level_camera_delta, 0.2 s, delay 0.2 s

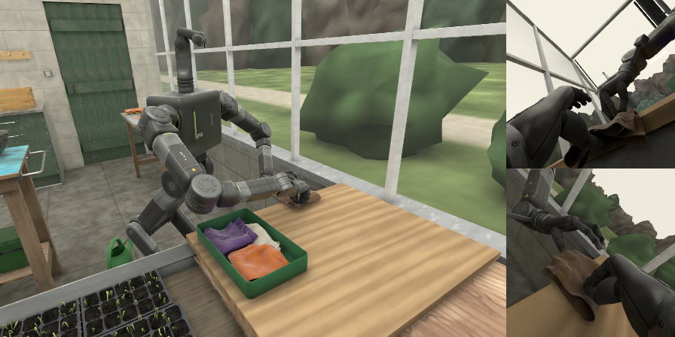R 163 589 1134, 20 93 32, 51 -37 77, 0, tips 13 43 123, 21 48 125, 4 48 125, -13 47 122, -28 49 109. L 156 566 1208, 54 27 -80, -15 96 22, 85, tips 15 4 125, 21 -97 126, 4 -97 126, -13 -97 122, -28 -97 106. Base. Camera 1379, -1 36 93, 100 4 0

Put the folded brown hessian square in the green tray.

R500501500t503515494i498490496m501496498r500500500l500500500 L500503501500500500493t500497500i500503500m500505500r500505500l500505502 B500500500
